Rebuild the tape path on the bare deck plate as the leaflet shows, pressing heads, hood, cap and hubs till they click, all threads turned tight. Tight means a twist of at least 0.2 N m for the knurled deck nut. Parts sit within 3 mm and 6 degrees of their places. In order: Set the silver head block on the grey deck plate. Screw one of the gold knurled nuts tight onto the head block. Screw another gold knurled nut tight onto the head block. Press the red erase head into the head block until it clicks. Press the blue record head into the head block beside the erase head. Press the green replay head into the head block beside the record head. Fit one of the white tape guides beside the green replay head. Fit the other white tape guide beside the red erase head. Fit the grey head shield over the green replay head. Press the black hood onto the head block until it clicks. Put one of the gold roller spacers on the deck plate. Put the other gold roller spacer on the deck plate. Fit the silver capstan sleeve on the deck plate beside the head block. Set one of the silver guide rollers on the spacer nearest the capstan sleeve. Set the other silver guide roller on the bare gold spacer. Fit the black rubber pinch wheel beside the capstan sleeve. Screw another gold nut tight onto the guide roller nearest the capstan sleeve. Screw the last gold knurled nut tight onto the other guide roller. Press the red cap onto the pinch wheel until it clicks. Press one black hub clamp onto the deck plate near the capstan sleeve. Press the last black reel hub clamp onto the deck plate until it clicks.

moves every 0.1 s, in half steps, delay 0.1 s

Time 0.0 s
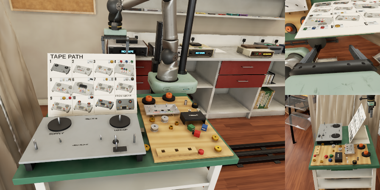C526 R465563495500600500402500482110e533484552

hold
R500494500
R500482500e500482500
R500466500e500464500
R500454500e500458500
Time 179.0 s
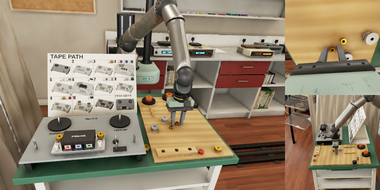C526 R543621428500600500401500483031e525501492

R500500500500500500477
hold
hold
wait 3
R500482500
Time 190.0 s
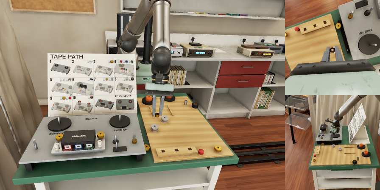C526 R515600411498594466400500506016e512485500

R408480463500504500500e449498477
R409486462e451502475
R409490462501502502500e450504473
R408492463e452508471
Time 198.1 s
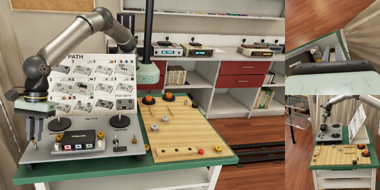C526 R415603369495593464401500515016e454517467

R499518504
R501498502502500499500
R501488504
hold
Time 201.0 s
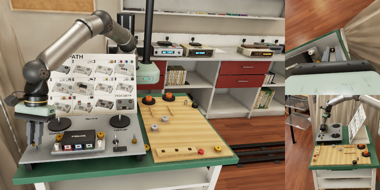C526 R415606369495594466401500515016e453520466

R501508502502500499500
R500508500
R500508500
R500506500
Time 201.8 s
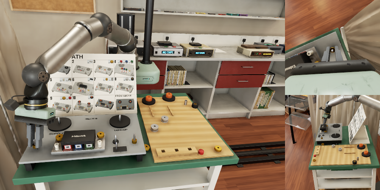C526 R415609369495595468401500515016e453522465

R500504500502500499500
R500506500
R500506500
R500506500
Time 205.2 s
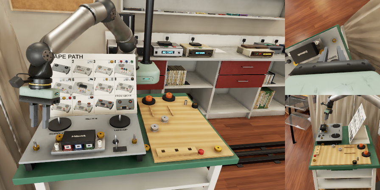C526 R419592378496595469401501515029e457506473

R571468571506502498500
R577480569506502500500
R582488565506500500500
R586494564506500498500
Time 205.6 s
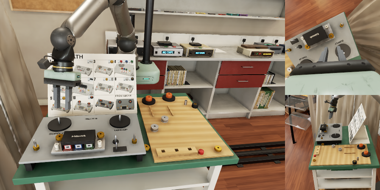C526 R434584394496596473401501517029e468489485

R586498564508502498500
R585500562508502498500
R587500560506502498500
R587500562506502500500
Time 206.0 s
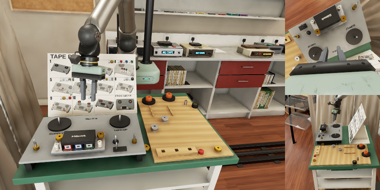C526 R453584408497597477402501517029e477480496

R587500562506502500500
R587500560506502498500
R585500560508502498500
R587500562
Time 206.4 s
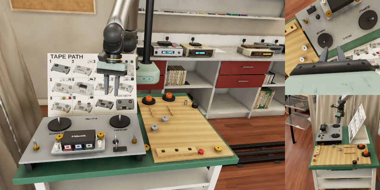C526 R475584424497598481402501519029e487472509

R587500562506500498500
R585500562508502498500
R587502560
R587500560506502498500
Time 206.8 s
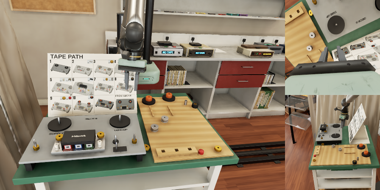C526 R492584436498599485402501520029e490470516

R587500562506502498500
R585500560506500498500
R585500562506500498500
R587500562506502498500
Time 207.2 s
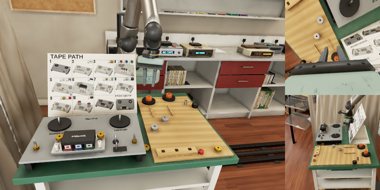C526 R511584450499599489402501522029e494468523

R587500562506502500500
R587502562508502500500
R587504560506502498500e530504516
R588510557506502498500
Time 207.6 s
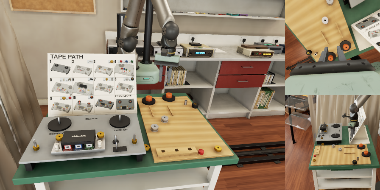C526 R531584464499600493403500523029e498467528

R589518555506502498500
R587528545506500498500
R578548531506500498500
R567568515
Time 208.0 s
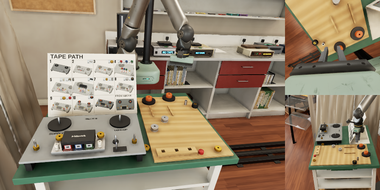C526 R551588476499600497403500524029e507470529

R552582501504502499500
R535584492
R518570490
R507548496
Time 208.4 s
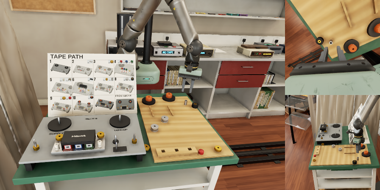C526 R563605477499600500403499525029e522479521

R502522499
R500506500
hold
hold
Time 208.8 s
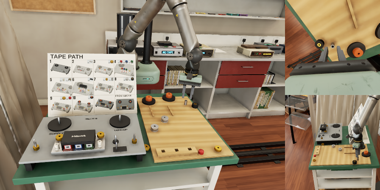C526 R564611476500600500403500525029e525482518

R499516498
R500532500
R500538500
R498532501499500498500
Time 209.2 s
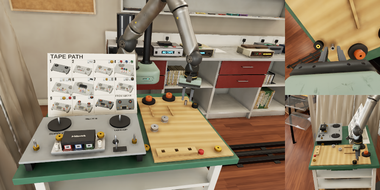C526 R564616476500600500403500525029e527484517

R498518499
hold
R501500502
hold
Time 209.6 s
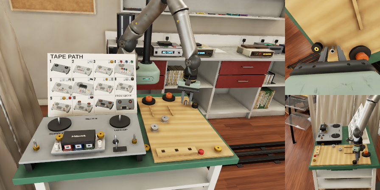C526 R563619476501600500403501525029e528486515

R500500500500500500478
hold
hold
hold
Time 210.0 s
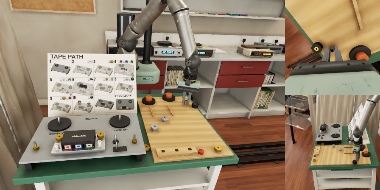C526 R563619476501600500403501525014e528486515

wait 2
R500482500
R500464500
R499454498
R494450493
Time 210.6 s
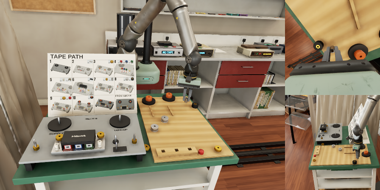C526 R563613476501600500403501525014e525483517

R477448473500498500500
R459452452
R444460437
R436466431501498502500
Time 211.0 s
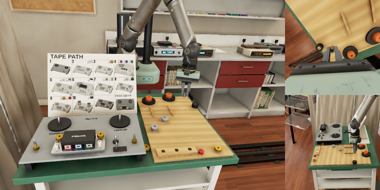C526 R557603469501600500403501524014e519479518

R434472426501496502500
R433478424
R432482424500498500500
R430486425
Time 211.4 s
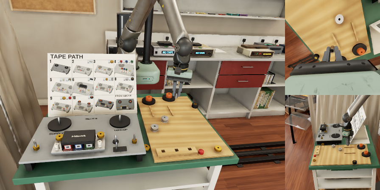C526 R542597452500600500403500522014e511478512

R431490422500498500500
R433492422500496500500
R431496422
R431500422498498501500
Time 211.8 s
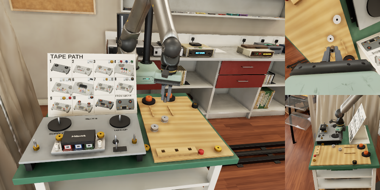C526 R526595435500600501402500520014e505480503

R431500422498498501500
R432498424
R430500425500498500500
R431500422500496500500
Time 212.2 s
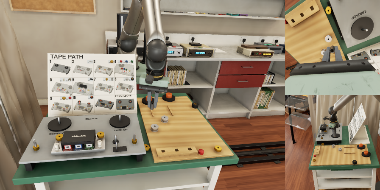C526 R511595417500600500402500519014e500485493

R431500422
R431500422498498501500
R431502422498498501500
R432502424500498500500
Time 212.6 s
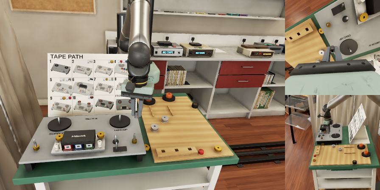C526 R495595400500600500401500516014e493494482

R432504426500498500500
R438510433498498501500
R460522456498498501500
R481528479
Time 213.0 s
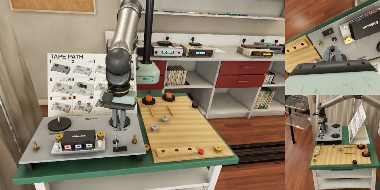C526 R480598384500600501401500515014e484509469

R493518492
hold
R500500500
hold
hold
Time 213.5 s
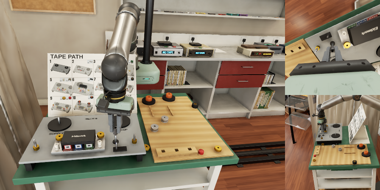C526 R480600383500600500401500515014e484511468

R501502502
R500506500
R500510500
R500512500
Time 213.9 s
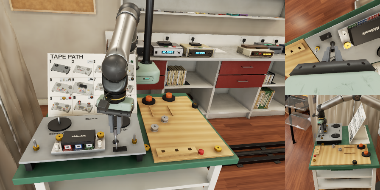C526 R480601383500600500401500515014e484511468

R500510500
R502512499
R502512499
R501510502
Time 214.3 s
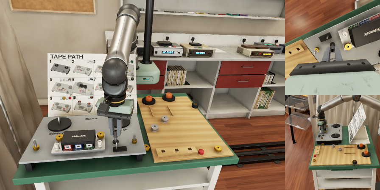C526 R480604383500600500401500515014e484512467

R501512502
R502512499
R502512499
R501512502
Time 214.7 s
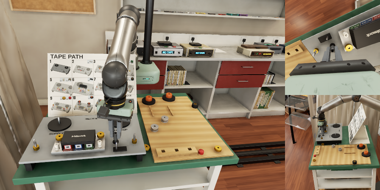C526 R480606383500600500401500515014e484514467

R501510502
R502510499
R502510501
R502506501
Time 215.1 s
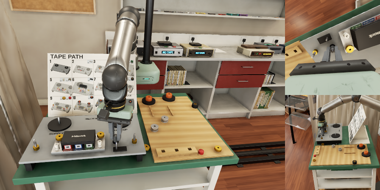C526 R480608383500600500401500515014e484515466

hold
hold
R500500500
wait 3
R500500500500500500510
R500500500500500500508
hold
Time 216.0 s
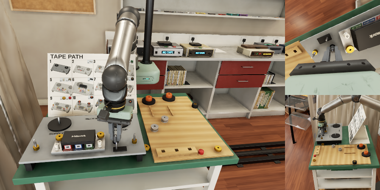C526 R480609383500600500401500515024e484515466

R500500500
hold
hold
R500486500500500500525
R502470501
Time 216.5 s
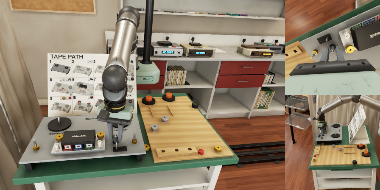C526 R480608383500600500401500515024e484515466

R505458503
R509454510
R531464528500498500500
R556478548500496500500
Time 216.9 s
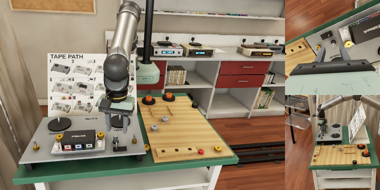C526 R483599386500600500401500514047e485507470

R570490560500494500500
R573498564500494500500
R573502564502494499500
R573508564502494499500
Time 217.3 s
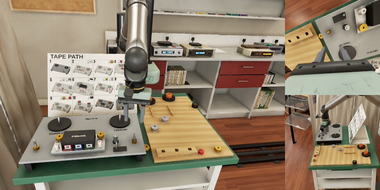C526 R499598400500600500400500509047e493497480

R571518562500494500500
R566530560
R557546550501496502500
R545556539
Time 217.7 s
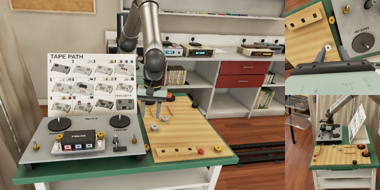C526 R512603412500600500400500506047e499493485

R528552523502498499500
R512538511
R503520503
R501506502
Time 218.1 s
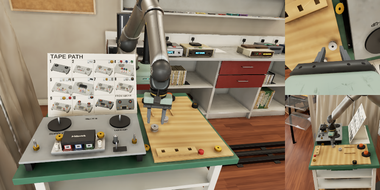C526 R517613416500600501400500505047e503495484

hold
hold
R498516499
R498534499498498501500
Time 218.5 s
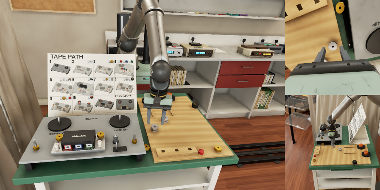C526 R518613416500600500400500505047e503496483

R498538499
R500532500
R500520500
hold
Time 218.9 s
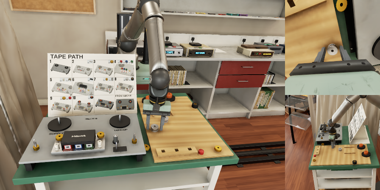C526 R517621416500600500400500504047e504500480

hold
R500500500499500498475
hold
hold
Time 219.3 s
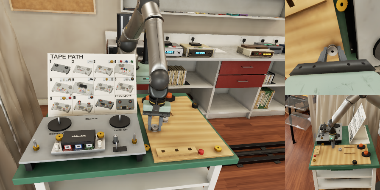C526 R517621416500600500400500504032e503500480

hold
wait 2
R500482500
R499464498
R499452498
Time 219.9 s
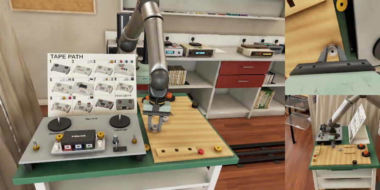C526 R517620416500600500400500504032e503499481

R497446497
R489434483501502502500
R478428467501504502500
R468434449502506499500
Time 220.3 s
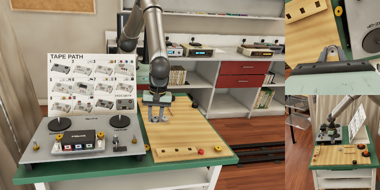C526 R516607414500600499400500505032e502494485

R458444435502506499500
R449466421500508500500
R446488416500508500500
R446502416500508500500
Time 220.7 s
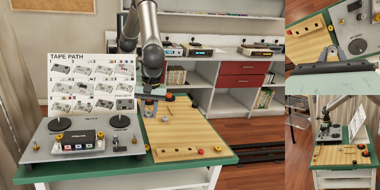C526 R507595400500600500400500510032e497496481

R450508423498508501500
R467520451
R485530477500502500500
R495520491
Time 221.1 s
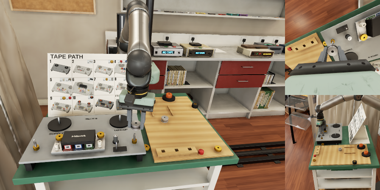C526 R497597385500600501401500515032e492509470

hold
hold
hold
hold
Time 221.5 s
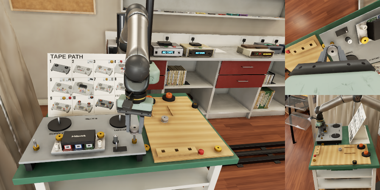C526 R496600384500600501401500515032e491512469

R502504501
R504508501498500501500
R502510499
R500510500
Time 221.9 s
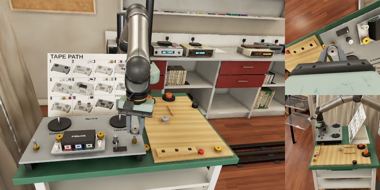C526 R497601384500600500401500515032e492512469

R500512500
R500510500
R500510500
R500512500
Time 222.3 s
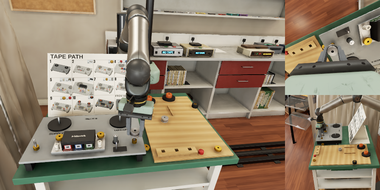C526 R497603384500600500401500515032e492513468

R501512502
R502514501
R502512501
R502512501
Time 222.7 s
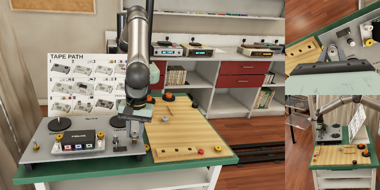C526 R496607384499600500401499515032e492514468

R502510501
R502510501
R502510501
R502506501
